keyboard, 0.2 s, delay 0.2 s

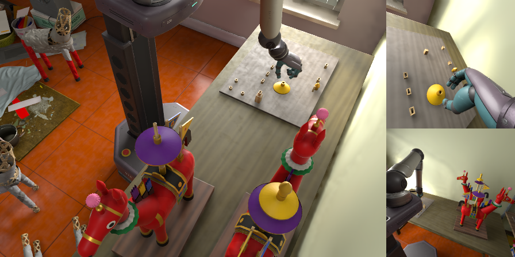R 368 899 903, -1 100 -1, 99 1 16, 32, tips 15 23 125, 24 70 125, 6 70 126, -10 40 66, -21 39 59. Base. Camera 1672, 0 81 58, 100 0 0

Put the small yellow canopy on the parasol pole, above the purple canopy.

> f1
